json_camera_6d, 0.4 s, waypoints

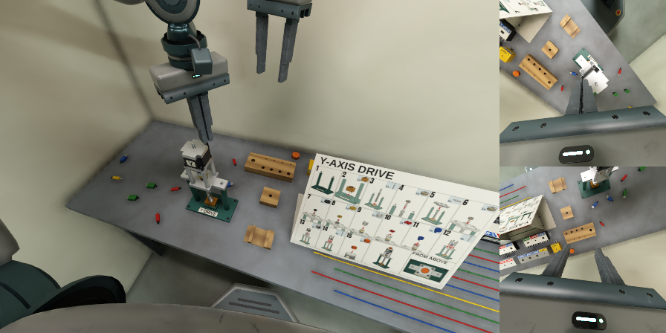R 56 -242 475, -1 64 76, -73 -53 44, 60. L -106 -74 447, -1 64 77, -80 45 -39, 3. Base. Head 9 50. Camera 1397, 0 -64 -77
{"right": {"position": [0.056, -0.242, 0.475], "rotation": [-0.688, 0.552, -0.471, -0.725, -0.529, 0.440], "gripper": 0.060}, "left": {"position": [-0.106, -0.074, 0.447], "rotation": [0.598, 0.618, -0.510, -0.801, 0.454, -0.390], "gripper": 0.003}, "base": [0.000, 0.000, 0.000], "head": [0.151, 0.872]}

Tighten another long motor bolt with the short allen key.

{"right": {"position": [0.055, -0.242, 0.475], "rotation": [-0.688, 0.552, -0.471, -0.725, -0.529, 0.441], "gripper": 0.060}, "left": {"position": [-0.108, -0.073, 0.448], "rotation": [-0.354, 0.718, -0.600, -0.935, -0.269, 0.230], "gripper": 0.000}, "base": [0.000, 0.000, 0.000], "head": [0.151, 0.870]}
